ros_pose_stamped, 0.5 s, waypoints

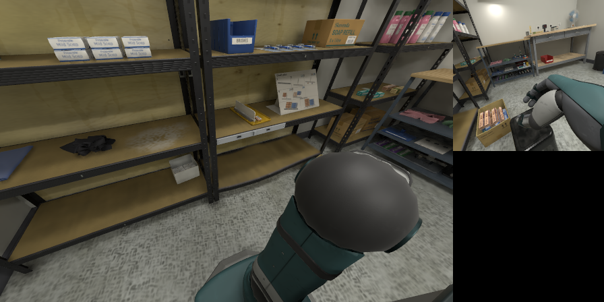R 207 -497 695, 64 -44 -63, -54 -84 4, 29, tips 15 25 125, 21 69 125, 4 69 125. Base. Head -22 39. Camera 20 141 1143, 73 -29 -62, -37 -93 0
pose: {position: {x: 0.2072, y: -0.4966, z: 0.6953}, orientation: {x: 0.869, y: -0.244, z: 0.407, w: 0.137}}
gripper: {position: 0.0290}
thumb: {thumb_x: 0.0151, thumb_y: 0.0248, thumb_z: 0.1248}
index: {index_x: 0.0211, index_y: 0.0687, index_z: 0.1253}
middle: {middle_x: 0.0042, middle_y: 0.0690, middle_z: 0.1249}
base: {forward: 0.0000, left: 0.0000, turn_left: 0.000}
head: {pan: -0.375, tilt: 0.673}

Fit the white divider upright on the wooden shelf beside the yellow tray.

pose: {position: {x: 0.2073, y: -0.4958, z: 0.6953}, orientation: {x: 0.869, y: -0.244, z: 0.407, w: 0.137}}
thumb: {thumb_x: 0.0152, thumb_y: 0.0248, thumb_z: 0.1248}
index: {index_x: 0.0210, index_y: 0.0688, index_z: 0.1253}
middle: {middle_x: 0.0042, middle_y: 0.0692, middle_z: 0.1250}
base: {forward: 0.1502, left: 0.0117, turn_left: 0.160}
